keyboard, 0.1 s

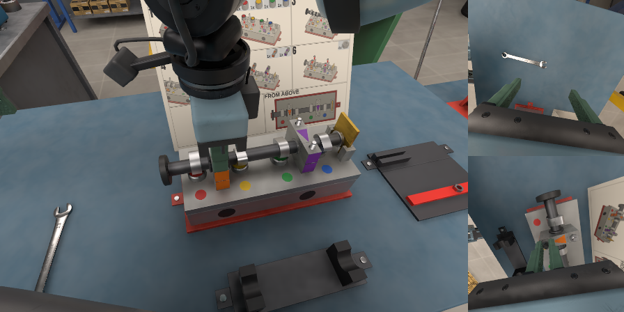R -21 244 194, 0 100 0, -19 0 98, 12. L -303 194 192, -1 100 -1, -22 1 98, 96. Base. Head 8 51. Camera 1231, 0 78 63, 100 0 0

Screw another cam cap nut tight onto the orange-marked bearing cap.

R> x12
